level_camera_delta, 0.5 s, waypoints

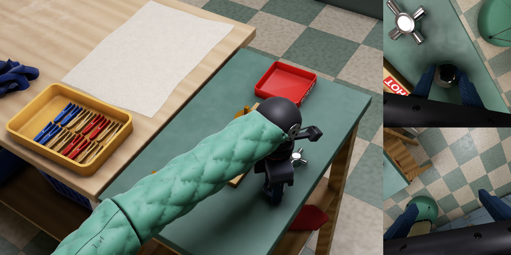R 530 648 1086, 0 100 0, 80 0 60, 110. L 103 927 671, 0 100 0, 14 0 -99, 44. Base. Camera 943, -6 73 68, 100 8 0

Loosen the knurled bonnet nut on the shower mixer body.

R500500500501500500500 L499500501500500500526 B500500500
